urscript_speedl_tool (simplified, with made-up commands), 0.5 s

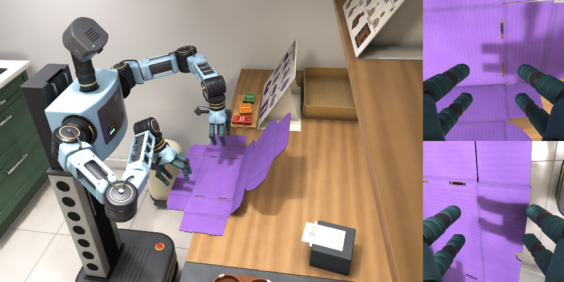R -177 921 1093, 39 92 -8, -90 39 20, 68, tips 18 -42 131, 19 42 131, -19 42 131, -19 -42 131. L -12 859 1242, 6 100 -1, 28 -1 96, 50, tips 19 33 130, 19 -33 131, -19 -33 131, -19 34 131. Base. Camera 1838, -3 58 82, 100 6 0

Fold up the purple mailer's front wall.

right: speedl(in_tool([-0.011, 0.014, 0.009, 0.05, 0.01, 0.01]), a=5)
right: rq_move(99)
right: set_thumb([0.000, 0.000, 0.000])
right: set_index([0.000, 0.000, 0.000])
right: set_middle([0.000, 0.000, 0.000])
right: set_ring([0.000, 0.000, 0.000])
left: speedl(in_tool([-0.026, -0.067, 0.116, 0.00, 0.00, -0.04]), a=5)
left: rq_move(125)
left: set_thumb([0.000, 0.003, 0.000])
left: set_index([0.000, -0.004, 0.000])
left: set_middle([0.000, -0.004, 0.000])
left: set_ring([0.000, 0.000, 0.000])
set_base([0.000, 0.000, 0.000])
